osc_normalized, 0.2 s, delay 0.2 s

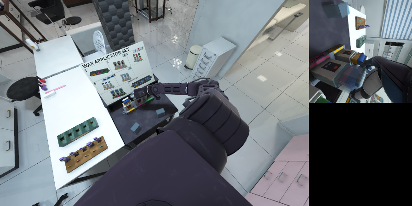R 491 -247 164, 75 -13 -65, 16 99 -1, 58, tips 11 4 105, 20 75 107, 4 74 104, -8 36 47, -18 35 43. Base. Head -44 61. Camera 98 -49 782, 35 -33 -88, -69 -72 0

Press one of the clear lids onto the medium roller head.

[0.000, 0.000, 0.000, 0.000, 0.000, 0.000, -0.07, -0.006, -0.005, 0.000, 0.000, 0.000, 0.000, 0.000, 0.000, 0.000, 0.000, 0.000, 0.000, 0.000, 0.000, 0.000, 0.000, 0.000, 0.000, 0.000, 0.000]
